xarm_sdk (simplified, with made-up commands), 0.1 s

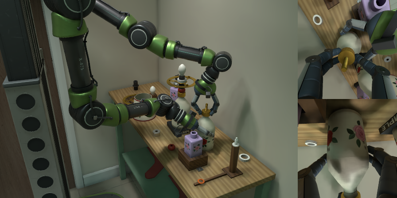R 581 -112 94, 75 21 -63, -26 97 1, 84, tips 0 -50 145, 12 51 146, -12 51 147. L 585 -109 183, 7 -3 -100, -94 35 -8, 28, tips 0 23 144, 12 -23 146, -12 -22 146. Base. Camera 90 -1109 792, 21 87 -44, 97 -25 -3
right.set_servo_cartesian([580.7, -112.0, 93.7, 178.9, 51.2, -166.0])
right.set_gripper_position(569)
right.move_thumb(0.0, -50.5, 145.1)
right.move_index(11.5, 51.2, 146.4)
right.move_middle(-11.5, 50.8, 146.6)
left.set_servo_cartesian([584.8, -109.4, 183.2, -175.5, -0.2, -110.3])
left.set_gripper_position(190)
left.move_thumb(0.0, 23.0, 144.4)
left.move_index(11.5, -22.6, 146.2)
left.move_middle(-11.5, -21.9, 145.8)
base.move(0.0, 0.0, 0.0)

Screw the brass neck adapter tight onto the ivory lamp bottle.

right.set_servo_cartesian([582.1, -111.8, 93.3, 179.6, 51.2, -165.3])
right.set_gripper_position(471)
right.move_thumb(0.0, -20.6, 141.5)
right.move_index(11.5, 25.9, 144.6)
right.move_middle(-11.5, 27.6, 144.8)
left.set_servo_cartesian([585.0, -108.5, 183.1, -176.3, -0.1, -147.3])
left.set_gripper_position(89)
left.move_thumb(0.0, 5.8, 138.4)
left.move_index(11.5, -7.8, 141.9)
left.move_middle(-11.5, -10.0, 142.6)
